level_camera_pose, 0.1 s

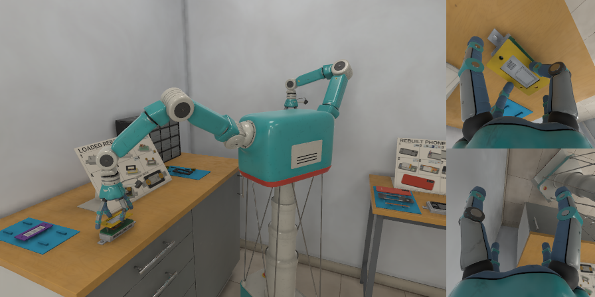R 417 273 1706, 0 100 0, -85 0 -53, 126, tips 0 -73 123, 72 0 123, 0 72 123, -72 0 123. L -386 473 869, 0 100 -1, 91 0 -42, 41, tips 0 28 123, 75 0 122, 0 -27 123, -75 0 122. Base. Camera 536, 0 26 97, 100 2 0
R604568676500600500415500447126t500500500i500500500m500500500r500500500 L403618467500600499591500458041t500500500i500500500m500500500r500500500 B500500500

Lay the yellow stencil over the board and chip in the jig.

L403618467500600499591500458027t500484493m500523489
